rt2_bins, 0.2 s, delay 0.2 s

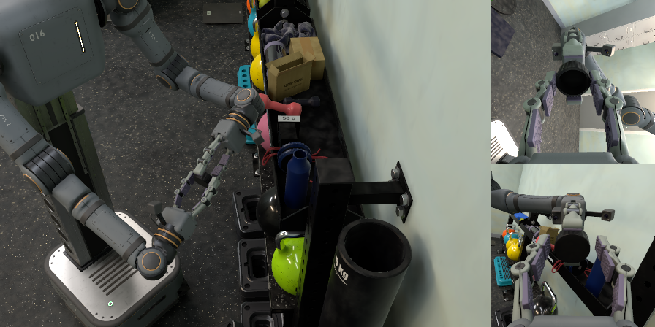R 505 83 1039, -23 93 29, 94 14 31, 62. L 500 102 1044, 22 -93 -29, -25 -34 91, 44. Camera 1127 -434 1930, -47 51 -72, 73 68 0

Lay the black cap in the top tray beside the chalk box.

0 128 128 128 128 128 128 62 128 131 129 128 128 128 172
